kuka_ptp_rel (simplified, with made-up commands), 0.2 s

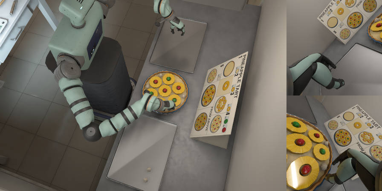R joints 62 62 -50 104 78 -68 47, 574 -186 63, 0 0 -100, 88 47 0, 19, tips 12 17 104, 12 61 105, 6 36 60. L joints 95 85 -86 128 77 -72 96, 504 243 135, -1 0 -100, -100 0 1, 24, tips 13 -14 105, 13 -65 106, 5 -37 62. Torso joints 180. Base. Camera 694 -605 1293, -20 34 -92, 94 32 -9

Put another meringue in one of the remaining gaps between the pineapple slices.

R: PTP_REL {A1 -1.97, A2 5.14, A3 1.90, A4 0.65, A5 1.99, A6 1.45, A7 -0.77}
R: GRIP(19.5)
R: SET_thumb({thumb_x 0.9, thumb_y 0.4, thumb_z 0.0})
L: PTP_REL {A1 -0.03, A2 0.00, A3 0.00, A4 -0.06, A5 -0.01, A6 0.06, A7 -0.07}
L: GRIP(23.8)
